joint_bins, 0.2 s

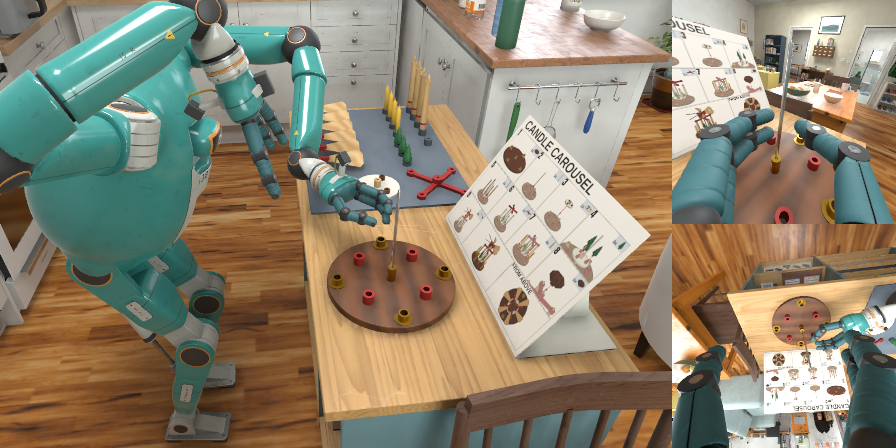R joints 97 127 -39 124 122 -93 -57, 334 -387 339, 34 0 -94, 0 100 0, 126, tips 0 -75 146, 12 74 147, -12 74 147. L joints 120 15 -111 92 -21 -53 -130, 518 -277 148, 59 -80 -6, -80 -60 8, 22, tips 0 20 146, 12 -19 147, -12 -19 147. Torso joints 426. Base. Camera 376 -1073 728, 6 80 -60, 100 -7 1

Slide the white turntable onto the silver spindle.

128 128 128 128 128 128 128 255 128 128 128 128 128 128 128 128 128 121 142 141 132 122 157 154 52 128 130 128 128 126 128 128 126 128 128 128 128 128
